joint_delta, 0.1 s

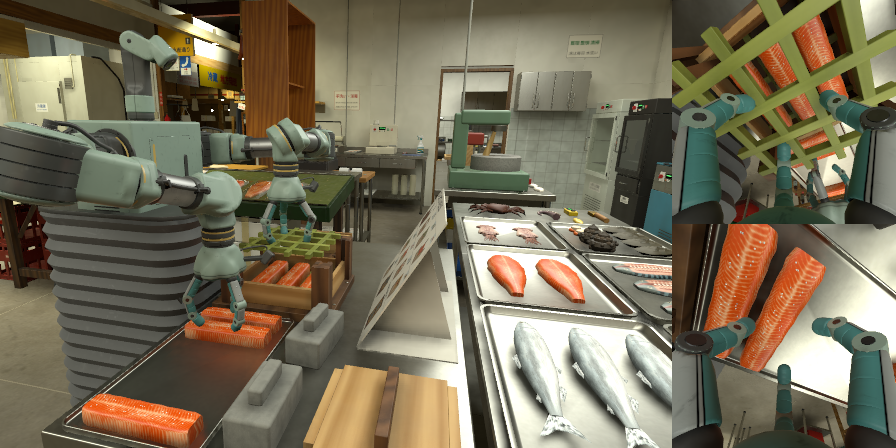R joints 100 55 -114 133 -123 88 -37, 362 -247 60, 0 1 -100, -1 -100 -1, 70, tips 0 -43 147, 37 21 146, -37 22 146. L joints 92 17 -84 113 -125 118 56, 399 13 158, 0 1 -100, 100 -3 0, 76, tips 0 51 147, 36 -22 146, -39 -22 146. Torso joints 326. Base. Camera 742 -902 427, -23 94 -24, 97 24 1

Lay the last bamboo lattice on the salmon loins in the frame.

R498500497500496497494501t500500500i500500500m500500500 L453498473505460468530485t500487499i496509499m504508499 B500500500
